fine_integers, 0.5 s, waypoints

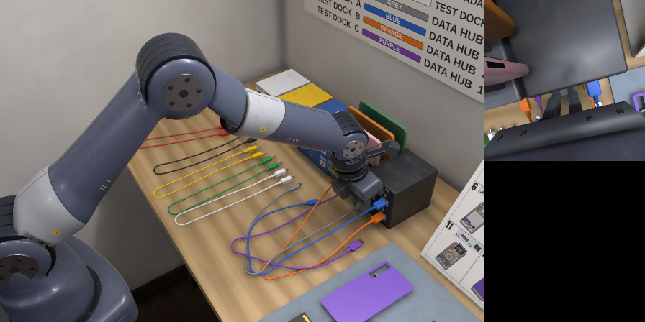R 612 -303 38, 26 -9 -96, -33 -95 0, 16. Camera -17 -600 771, 53 54 -66, 65 -75 -9
61227,-30323,3784,30237,-5066,4294,1588

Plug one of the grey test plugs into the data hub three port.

61395,-30364,3839,30141,-5104,4689,3111
